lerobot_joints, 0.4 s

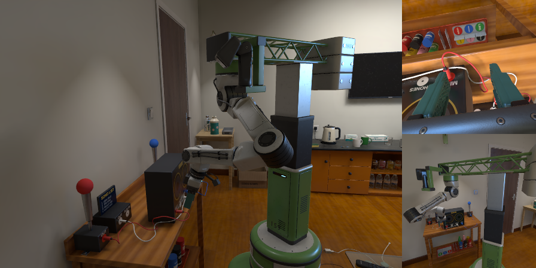R joints -75 72 130 141 -37 -67 -35, 540 -41 887, 22 -21 -95, 69 72 0, 60. Torso joints 520. Base. Camera 1012 787 1376, -54 -82 -20, -83 55 -3
{"j1.pos": -74.6, "j2.pos": 72.2, "j3.pos": 129.8, "j4.pos": 141.1, "j5.pos": -37.4, "j6.pos": -66.9, "j7.pos": -35.4, "grip.pos": 64, "t1.pos": 520.1, "forward.pos": 0.0, "left.pos": 0.0, "turn_left.pos": 0.0}

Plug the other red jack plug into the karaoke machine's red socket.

{"j1.pos": -76.2, "j2.pos": 78.0, "j3.pos": 128.7, "j4.pos": 139.2, "j5.pos": -43.0, "j6.pos": -61.8, "j7.pos": -31.6, "grip.pos": 64, "t1.pos": 520.0, "forward.pos": 0.0, "left.pos": 0.0, "turn_left.pos": 0.0}
